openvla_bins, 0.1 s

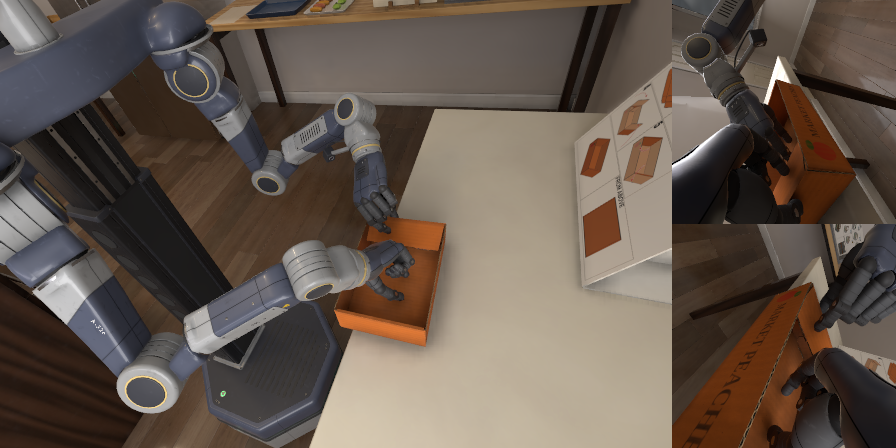R 122 115 678, 64 63 45, 32 -74 59, 21, tips 12 24 123, 14 75 125, 6 44 72, -10 41 64, -22 40 58. L 110 -5 729, 61 74 28, 41 -60 68, 16, tips 15 -24 124, 16 -68 125, 6 -44 70, -10 -40 63, -21 -39 56. Base. Camera 600, -19 -67 -72

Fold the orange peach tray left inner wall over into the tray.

128 128 128 128 128 128 66 128 128 128 128 128 128 128 128 128 128 127 129 128 128 128 128 129 128 131 128 127 37 128 128 128 128 127 128 128 128 128 128 128 128 128 128 127 128 128 128
